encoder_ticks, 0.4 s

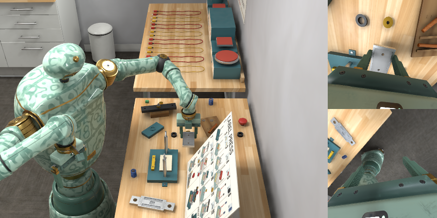R joints 126 64 -85 124 -114 136 -167, 359 -277 1143, 0 0 -100, 0 -100 0, 110. L joints 70 70 -74 107 107 -98 7, 443 375 866, 1 0 -100, 87 50 1, 56. Torso joints 300. Base. Camera 1171 -887 2147, -45 65 -61, 84 55 -3
3480,2780,1079,3457,747,3601,144,110,2841,2839,1207,3268,3263,931,2126,56,300,0,0,2048

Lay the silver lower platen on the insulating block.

3481,2781,1079,3457,747,3601,144,110,2990,2718,1179,3240,3398,771,2295,46,299,0,0,2048
